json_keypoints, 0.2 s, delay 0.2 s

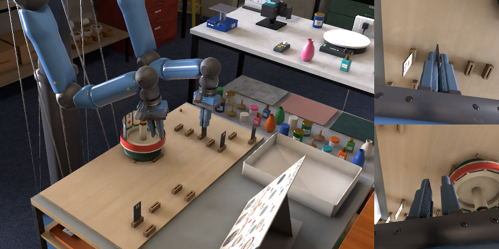R 483 -59 181, 10 14 -98, -90 -41 -15, 18. L 534 163 137, 4 -10 -99, -100 0 -4, 6. Base. Camera 1314 -1081 1066, -48 69 -54, 80 60 6
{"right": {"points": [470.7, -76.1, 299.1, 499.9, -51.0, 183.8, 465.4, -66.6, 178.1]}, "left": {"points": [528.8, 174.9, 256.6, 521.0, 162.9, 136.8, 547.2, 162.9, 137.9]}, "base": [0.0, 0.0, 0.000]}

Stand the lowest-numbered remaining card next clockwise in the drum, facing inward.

{"right": {"points": [517.3, -157.9, 287.1, 546.3, -140.3, 170.4, 509.4, -149.5, 166.1]}, "left": {"points": [498.2, 89.2, 299.1, 499.9, 74.6, 179.6, 520.1, 74.7, 181.6]}, "base": [0.1, 0.1, 0.000]}
